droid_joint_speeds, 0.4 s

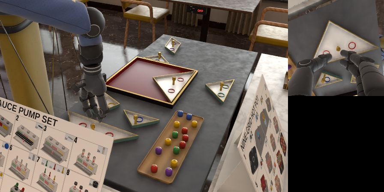R joints 94 96 -123 123 -65 -16 -20, 384 -615 92, 1 0 -100, -69 72 0, 23, tips 0 -23 177, 15 22 178, -15 22 178. Torso joints 828. Base. Camera 588 -1497 737, -3 85 -53, 100 5 2

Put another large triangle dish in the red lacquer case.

[-0.04, 0.02, -0.02, -0.04, 0.07, -0.01, -0.07, 0.85, 0.000, 0.000, 0.000, 0.000, 0.000, 0.000, 0.000, 0.000, 0.000, -0.001, 0.000, 0.000, 0.000]
